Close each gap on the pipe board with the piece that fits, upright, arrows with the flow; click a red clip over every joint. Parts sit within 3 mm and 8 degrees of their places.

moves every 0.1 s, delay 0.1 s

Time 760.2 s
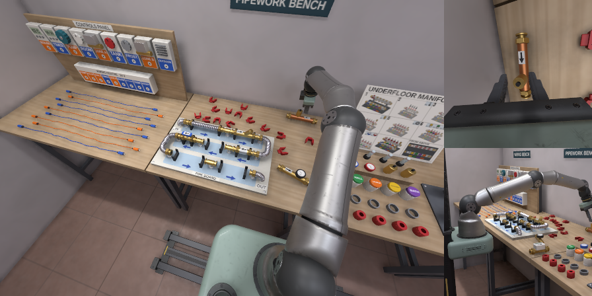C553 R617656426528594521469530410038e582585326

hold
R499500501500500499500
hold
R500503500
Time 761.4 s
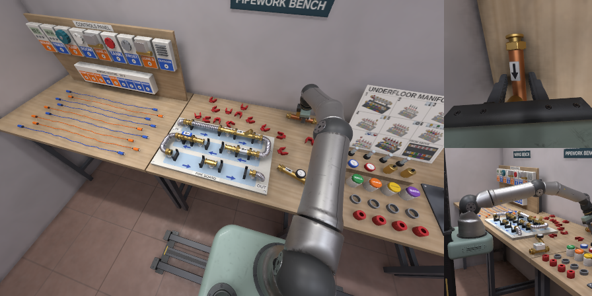C553 R620676427530593522469531410038e583598329

hold
hold
R500500500500500500462
hold
hold
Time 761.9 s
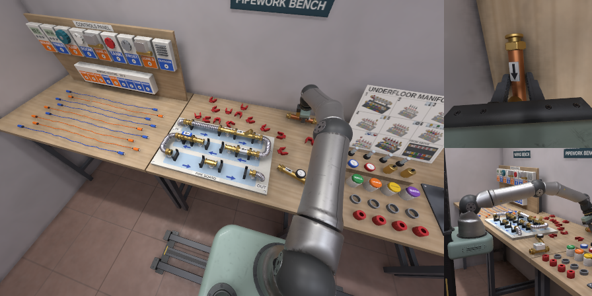C553 R620677427530593522469531410025e583598329

hold
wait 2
R500491500
R498481499500501500500e503489496
R490471496500505500500
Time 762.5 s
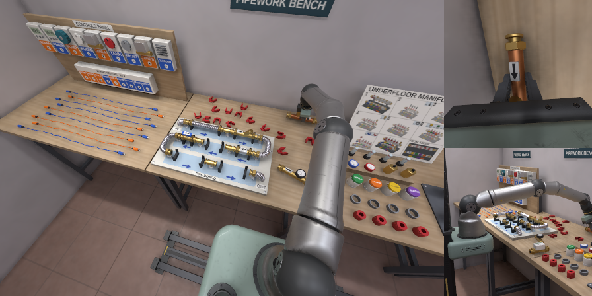C553 R620674427530593522469531410025e583597329

R480467491500510500500
R466468486500519500500
R457473480500528500500
R450478478500532500500
